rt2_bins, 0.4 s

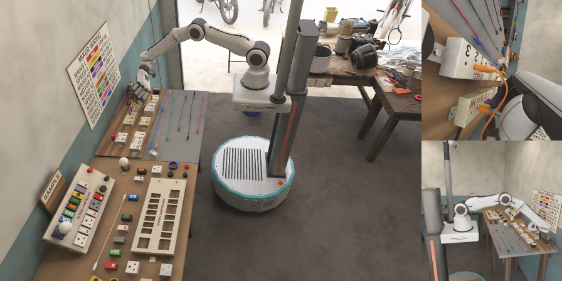R 801 77 74, 64 53 -55, -64 77 0, 7, tips 24 47 155, 25 87 157, 9 62 105, -14 57 94, -30 56 84. Base. Camera 201 1439 1132, 6 -70 -71, -100 -8 0

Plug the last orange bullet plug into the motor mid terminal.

0 128 128 128 128 128 128 254 128 132 128 129 122 128 128 128 128 128 128 128 128 128 128 128 128 128
